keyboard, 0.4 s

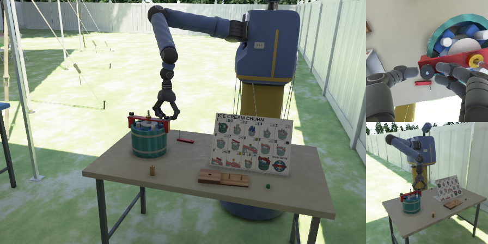R -86 598 1670, -2 100 4, -86 -3 51, 35, tips 0 -30 159, 15 28 160, -15 28 160. Base. Camera 822, 0 35 94, 100 -1 0

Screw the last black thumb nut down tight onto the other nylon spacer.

> d1 x13 thumb 0 5 0 index 0 -8 0 middle 0 -8 0
